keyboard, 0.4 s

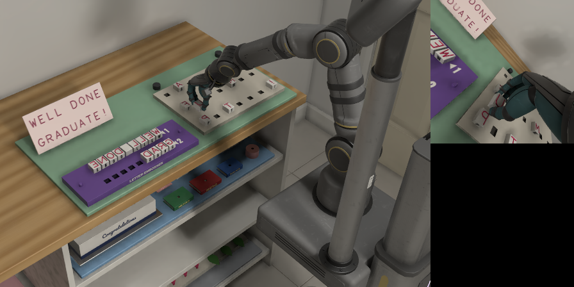R -10 1063 1379, 0 100 0, -68 0 73, 24, tips 13 20 105, 17 56 105, 3 57 105. Base. Camera 1146, 2 66 75, 100 -3 0

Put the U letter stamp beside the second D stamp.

> a62 f1 s71 x14
